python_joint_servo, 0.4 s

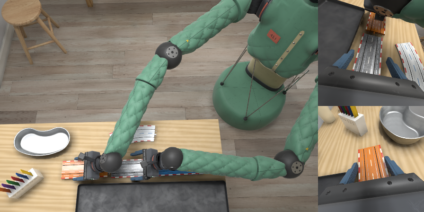R joints 93 10 -114 33 -123 63 83, 1220 -284 22, 59 -56 -59, -69 -73 0, 77. L joints 72 16 -65 74 59 -52 -171, 1043 -112 25, 57 -54 -62, -69 -73 0, 94. Torso joints 442. Camera 1105 113 1163, -28 -28 -92, -69 72 -1
right.servo_j([1.629, 0.176, -1.989, 0.567, -2.153, 1.092, 1.440])
right.gripper.move(0.077)
left.servo_j([1.260, 0.279, -1.129, 1.284, 1.036, -0.906, -2.981])
left.gripper.move(0.094)
torso.move(0.442)

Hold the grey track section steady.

right.servo_j([1.618, 0.170, -1.990, 0.555, -2.155, 1.084, 1.441])
right.gripper.move(0.067)
left.servo_j([1.252, 0.279, -1.133, 1.281, 1.032, -0.897, -2.983])
